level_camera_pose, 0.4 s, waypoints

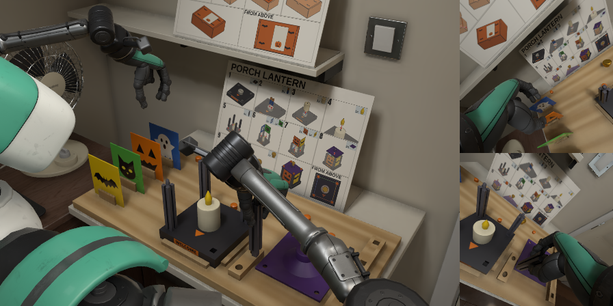R 49 559 694, 1 100 2, 60 -2 80, 15, tips 15 31 124, 24 61 125, 7 62 125, -10 42 56, -22 41 52. L -183 449 993, 0 100 1, -61 0 -79, 40, tips 15 -19 124, 24 -74 125, 7 -74 125, -10 -41 66, -21 -39 59. Base. Camera 1556, 0 52 86, 100 0 0
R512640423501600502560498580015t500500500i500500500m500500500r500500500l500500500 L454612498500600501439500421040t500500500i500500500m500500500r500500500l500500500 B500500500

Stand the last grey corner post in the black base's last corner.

R493640430501600502560498580000t501512496i499493498m500495498 Lt500501500i500499500
